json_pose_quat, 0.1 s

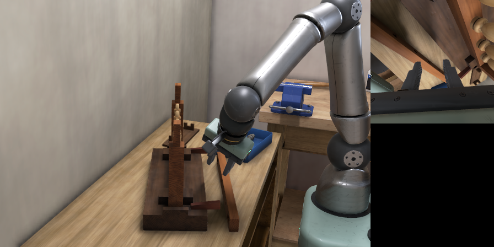R 354 213 98, 29 -40 -87, 91 -18 38, 39. Base. Camera 135 1178 568, 29 -89 -34, -95 -31 2
{"arm": {"position": [0.354, 0.213, 0.098], "rotation": [0.254, 0.769, 0.587, -0.008], "gripper": 0.039}, "base": [0.000, 0.000, 0.000]}

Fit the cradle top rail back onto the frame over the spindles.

{"arm": {"position": [0.346, 0.206, 0.083], "rotation": [0.273, 0.693, 0.662, -0.087]}}
